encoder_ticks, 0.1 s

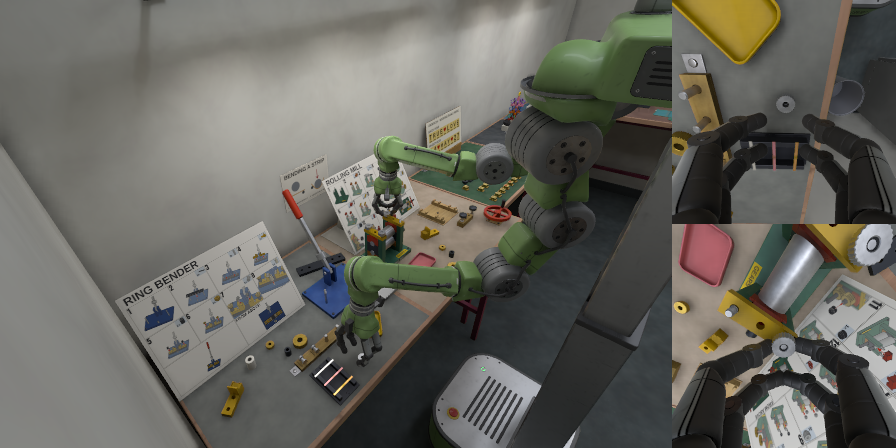R joints -28 18 44 40 34 -124 33, 569 22 162, 10 -12 -99, 80 61 1, 16, tips 17 -16 145, 18 16 146, -18 4 141, -18 -6 141. L joints 47 -19 34 88 134 118 93, 310 477 60, 1 16 -99, -100 0 0, 35, tips 18 26 147, 18 -26 146, -18 -26 147, -18 26 146. Torso joints 824. Base. Camera -63 849 841, 61 -55 -58, -71 -71 -7
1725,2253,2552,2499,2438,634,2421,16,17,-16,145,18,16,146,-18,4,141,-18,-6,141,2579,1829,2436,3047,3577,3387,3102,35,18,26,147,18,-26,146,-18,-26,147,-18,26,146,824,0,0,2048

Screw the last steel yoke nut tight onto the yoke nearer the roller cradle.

1722,2269,2581,2425,2448,617,2680,1,18,17,125,18,-31,113,-18,-29,117,-18,28,116,2579,1829,2436,3047,3577,3387,3102,36,18,26,147,18,-25,146,-18,-25,146,-18,25,146,824,0,0,2048
